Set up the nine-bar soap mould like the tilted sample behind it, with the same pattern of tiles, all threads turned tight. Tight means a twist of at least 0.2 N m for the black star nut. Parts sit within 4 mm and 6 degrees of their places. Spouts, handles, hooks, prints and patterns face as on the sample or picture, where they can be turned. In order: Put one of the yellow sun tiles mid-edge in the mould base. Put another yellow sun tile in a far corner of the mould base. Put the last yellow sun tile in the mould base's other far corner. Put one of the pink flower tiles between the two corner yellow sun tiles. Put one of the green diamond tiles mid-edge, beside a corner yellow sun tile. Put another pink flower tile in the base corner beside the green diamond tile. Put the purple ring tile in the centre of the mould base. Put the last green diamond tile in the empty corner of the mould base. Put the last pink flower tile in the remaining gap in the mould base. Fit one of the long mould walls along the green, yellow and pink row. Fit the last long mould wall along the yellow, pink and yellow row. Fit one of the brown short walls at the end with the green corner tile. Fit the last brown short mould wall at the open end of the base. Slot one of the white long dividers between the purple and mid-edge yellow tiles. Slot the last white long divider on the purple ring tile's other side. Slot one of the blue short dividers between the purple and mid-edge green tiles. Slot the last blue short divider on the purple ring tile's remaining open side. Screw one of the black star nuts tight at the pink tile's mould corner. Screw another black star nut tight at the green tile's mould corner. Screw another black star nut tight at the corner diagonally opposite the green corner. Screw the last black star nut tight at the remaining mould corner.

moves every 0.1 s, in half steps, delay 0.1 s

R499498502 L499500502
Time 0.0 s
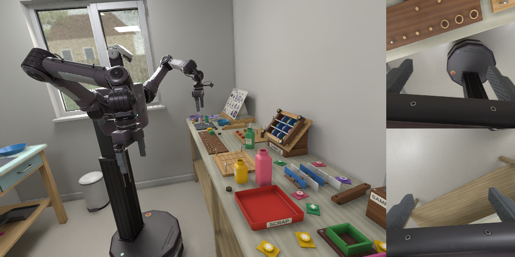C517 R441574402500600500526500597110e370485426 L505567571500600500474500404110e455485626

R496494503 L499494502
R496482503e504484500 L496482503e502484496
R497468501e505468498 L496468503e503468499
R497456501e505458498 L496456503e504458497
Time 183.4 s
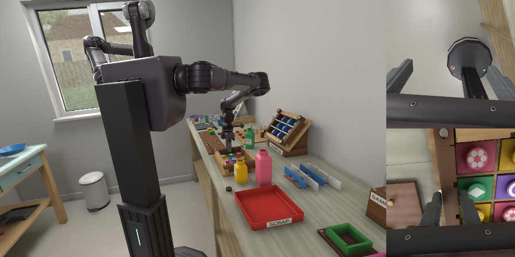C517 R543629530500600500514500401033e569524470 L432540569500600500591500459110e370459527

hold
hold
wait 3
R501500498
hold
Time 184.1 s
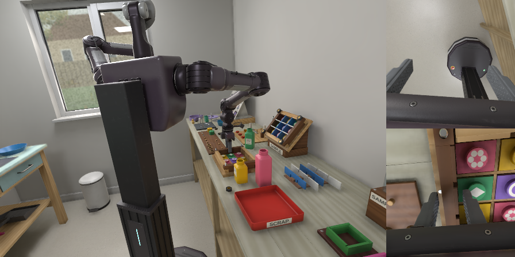C517 R543628530500600500514500401035e569524470 L432540569500600500591500459110e370459527

hold
hold
R499478497
R502456496500500500484
R510440489500504500500
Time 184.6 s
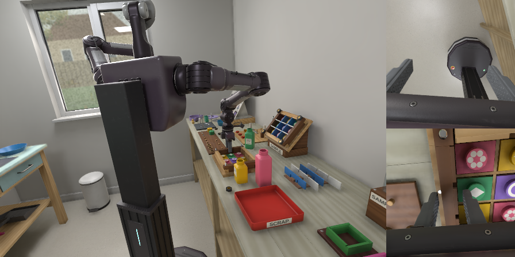C517 R543627530500600500514500401035e569523469 L432540569500600500591500459110e370459527

R523436476500508500500
R550448453500518500500e527468446
R574464432500528500500
R587480420499534502500
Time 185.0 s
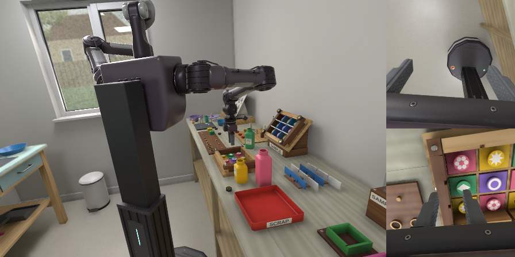C517 R549615525500600501507501400035e574517461 L432540569500600500591500459110e370459527

R588492417499538502500
R588496417500544500500
R588498419498546499500
R589500419498548499500
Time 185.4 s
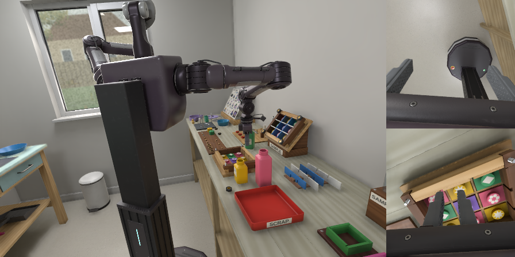C517 R569612507500600501477501403019e579514439 L433539569500600500591500459110e370459527

R588500419500550500500
R588498419500550500500
R588498419499552497500
R588498419498552499500
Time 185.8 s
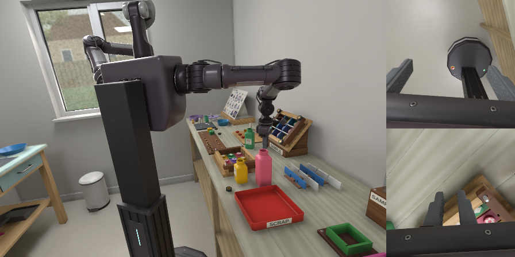C517 R589612490500600500443500418019e578513422 L433539569500600500591500459110e370459527

R588498419500550500500
R588498419500548500500
R588498419501546498500
R587498420499542497500
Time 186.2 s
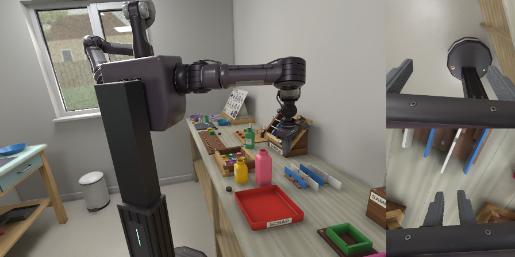C517 R609612472499600500416499445019e576512413 L433539569500600500591500459110e370459527

R587498420498540499500
R580500426500534500500
R571504435500528500500
R551508452499520497500
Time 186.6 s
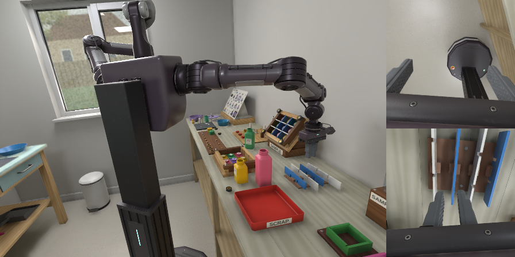C517 R628613455499600500404499473019e576512412 L433539569500600500591500459110e370459527

R530510470499510497500
R512504486
R500500496500502500500
hold
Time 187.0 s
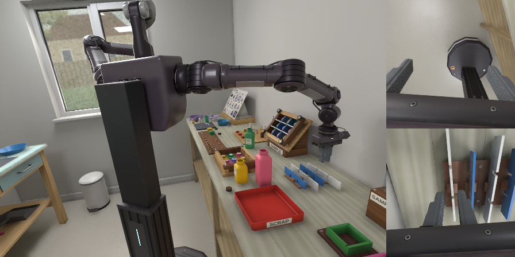C517 R636615448500600500402500482019e576514415 L433539569500600500591500459110e370459527

hold
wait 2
R496498500
R494496499
hold
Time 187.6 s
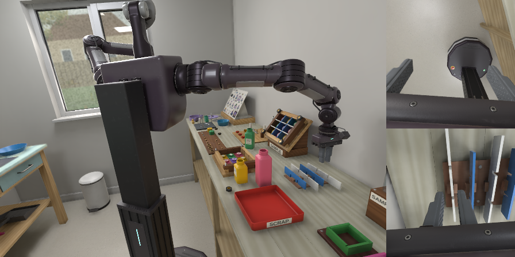C517 R636615448500600500401500483019e576514415 L433539569500600500591500459110e370459527

hold
hold
R496518498
R496540498
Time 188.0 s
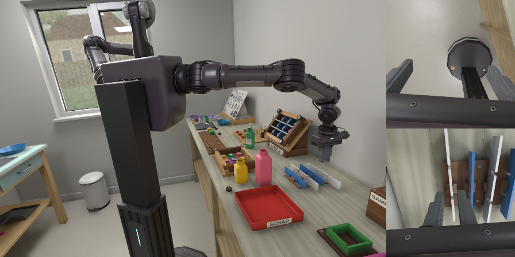C517 R636615447500600500401500483019e576514415 L433539569500600500591500459110e370459527

R496560498
R497568501
R498556499
R496536498
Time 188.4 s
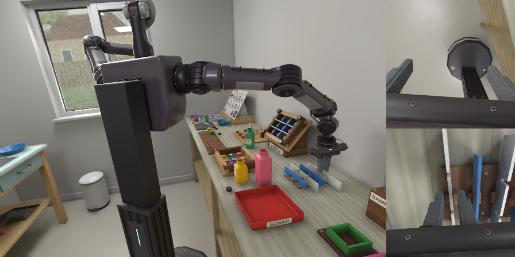C517 R636629447499600500401499483019e577518421 L433539569500600500591500459110e370459527

R496516498
hold
hold
hold
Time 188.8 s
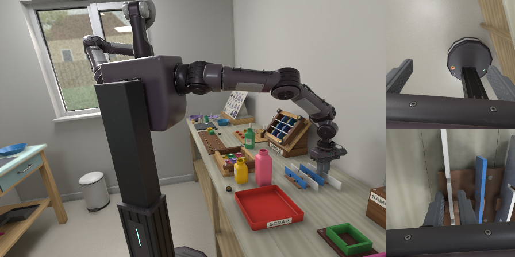C517 R636632447500600500401500483019e577521423 L433539569500600500591500459110e370459527

hold
hold
R496496498500500500481
R496496498
hold
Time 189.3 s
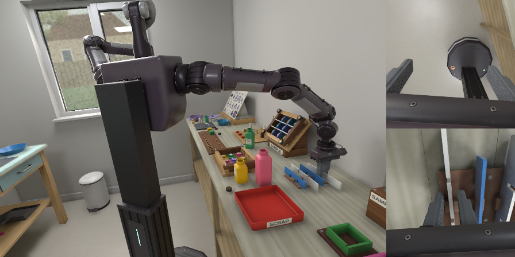C517 R636632447500600500401500483019e577521423 L433539569500600500591500459110e370459527

hold
hold
hold
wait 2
R496476500
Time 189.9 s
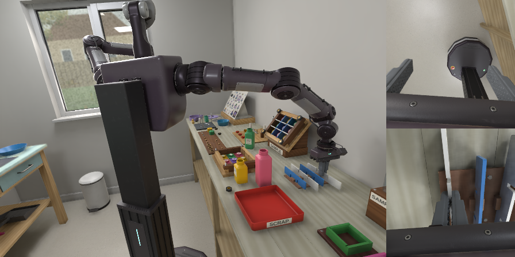C517 R636632447500600500401500483003e577521423 L433539569500600500591500459110e370459527

R493452501
R479426510
R458414526
R431424544
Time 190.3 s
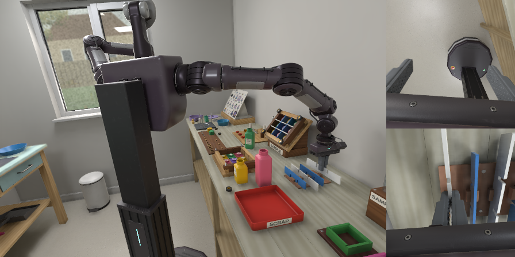C517 R634623449500600500401500483003e577516417 L433539569500600500591500459110e370459527

R411448558500500500500
R401472569
R397488572
R395496573
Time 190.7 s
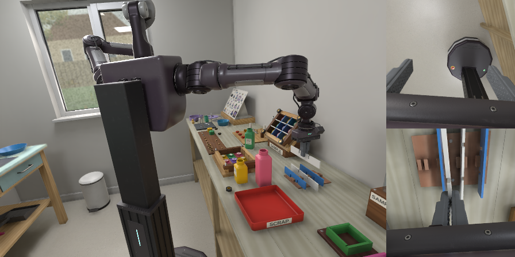C517 R617611460501600500401501483003e574511408 L432539569500600500591500459110e370459527

R393498572500502500500
R394498570
R395498571501502503500
R395498573e517512555
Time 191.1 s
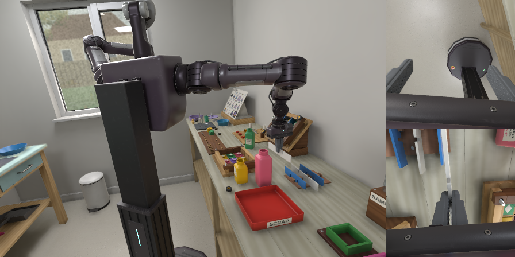C517 R594611476501600500401501484003e575512411 L433539569500600500591500459110e370459527

R395500571500502500500
R397500572
R396504569
R403510564
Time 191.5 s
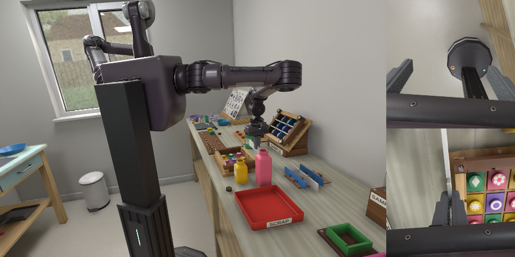C517 R572611492501600500401501485003e578515424 L433539569500600500591500459110e370459527

R414520556
R441526538
R470526519
R488516505
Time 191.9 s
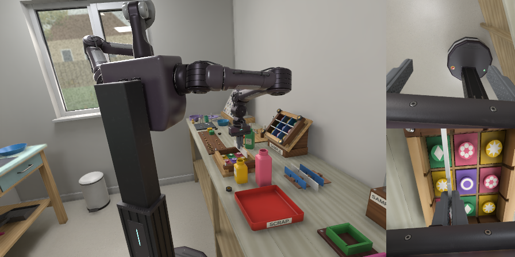C517 R554615505501600499401500486003e578521440 L432540569500600500591500459110e370459527

Re500496509
hold
hold
R498500499
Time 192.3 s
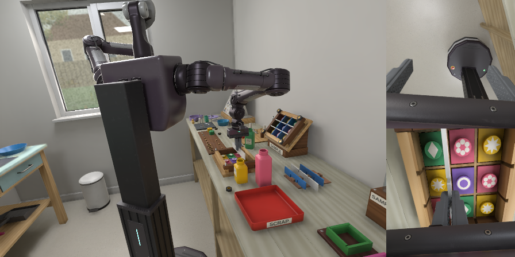C517 R553617506500600500401500486003e578521442 L433539569500600500591500459110e370459527

R498502499500502500500
R498504499
R498506499
R498508499
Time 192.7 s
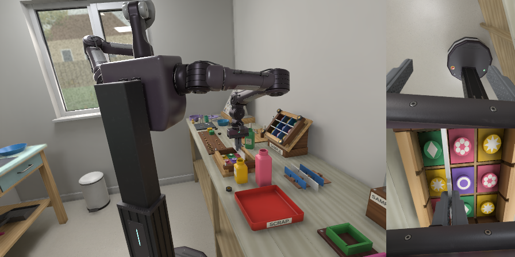C517 R553618506500600500401500486003e578521442 L432540569500600500591500459110e370459527

R499508497
R499508497
R498510499
R498510499
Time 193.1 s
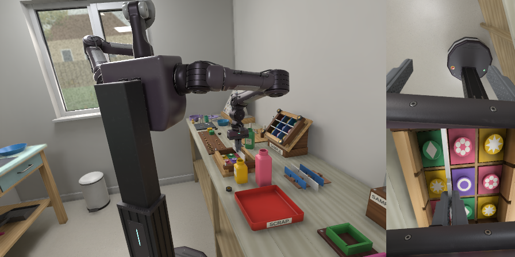C517 R553620506500600500401500486003e578522443 L432539569500600500591500459110e370459527

R499508497
R499508497
R498508499
R498508499
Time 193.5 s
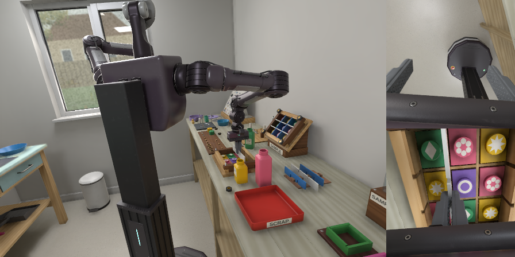C517 R553622506500600500401500486003e577523443 L432539569500600500591500459110e370459527

R498510499
R498510499
R498508499
R499508497
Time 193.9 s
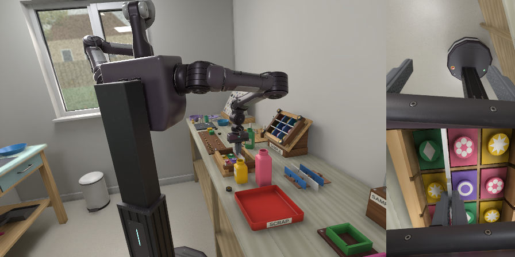C517 R553625506500600500401500486003e577524444 L432539569500600500591500459110e370459527

R499508497
R499508497
R498510499
R498510499
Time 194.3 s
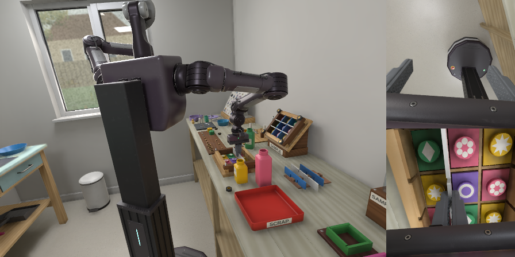C517 R553627506500600500401500486003e577525444 L432539569500600500591500459110e370459527

R499508497
R499508497
hold
hold
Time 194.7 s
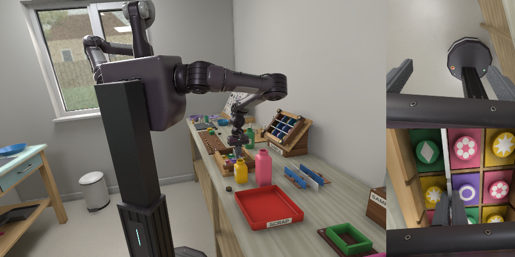C517 R553629506500600500401500486003e577526444 L432539569500600500591500459110e370459527

hold
R495504497
R492506498
R496506498
